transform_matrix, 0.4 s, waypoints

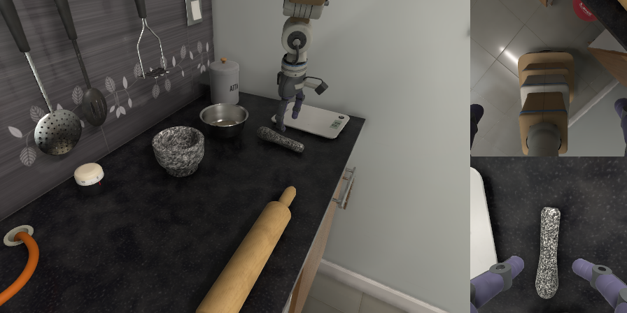R 240 -609 995, -8 -14 -99, 79 59 -15, 48, tips 0 -33 146, 0 32 146. L 283 -31 1226, 0 0 -100, 0 -100 0, 126, tips 0 75 146, 0 -74 147. Camera 565 38 1381, -21 -79 -58, -96 26 -1
right matrix: -0.603 0.794 -0.079 0.240 0.795 0.591 -0.138 -0.609 -0.063 -0.146 -0.987 0.995; gripper: 0.048; thumb: 0.000 -0.033 0.146; index: 0.000 0.032 0.146
left matrix: 1.000 0.001 -0.002 0.283 0.001 -1.000 0.002 -0.031 -0.002 -0.002 -1.000 1.226; gripper: 0.126; thumb: 0.000 0.075 0.146; index: 0.000 -0.074 0.147

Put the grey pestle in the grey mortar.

right matrix: -0.597 0.798 -0.083 0.235 0.800 0.584 -0.134 -0.616 -0.059 -0.146 -0.987 0.942; index: 0.000 0.032 0.147
left matrix: 1.000 0.001 -0.001 0.283 0.001 -1.000 0.001 -0.031 -0.001 -0.001 -1.000 1.226
